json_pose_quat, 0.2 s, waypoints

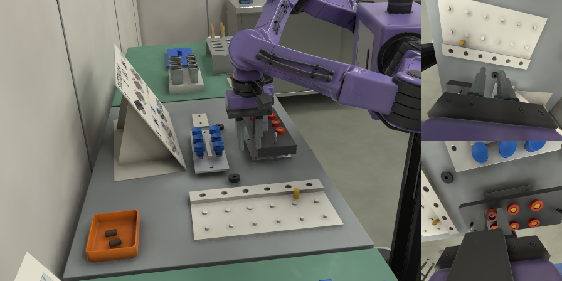R 416 168 104, 1 0 -100, 21 -98 0, 25. L 440 358 145, 0 0 -100, 98 21 0, 28. Base. Camera 404 1249 595, 12 -89 -44, -99 -11 -5
{"right": {"position": [0.416, 0.168, 0.104], "rotation": [0.001, 0.994, 0.106, 0.003], "gripper": 0.025}, "left": {"position": [0.440, 0.358, 0.145], "rotation": [0.000, -0.630, -0.777, 0.001], "gripper": 0.028}, "base": [0.000, 0.000, 0.000]}

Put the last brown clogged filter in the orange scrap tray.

{"right": {"position": [0.418, 0.152, 0.130], "gripper": 0.020}, "left": {"position": [0.436, 0.335, 0.143]}}
